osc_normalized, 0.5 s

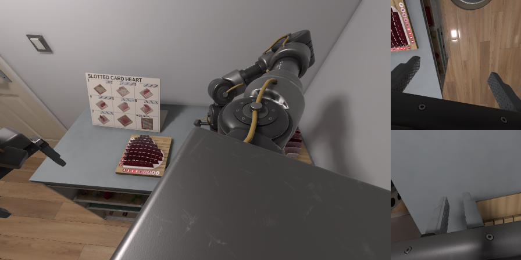R 174 -488 130, 0 -1 -100, 33 -94 0, 24. L 454 -56 393, 0 0 -100, 0 100 0, 110. Base. Head -66 49. Camera 83 -72 729, 27 -60 -75, -91 -41 0

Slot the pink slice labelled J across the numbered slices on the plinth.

[-0.774, -0.432, 0.002, 0.000, 0.000, 0.000, 0.57, 0.000, 0.000, 0.000, 0.000, 0.000, 0.000, -1.00, 0.000, 0.000, 0.000, 0.000, 0.000]
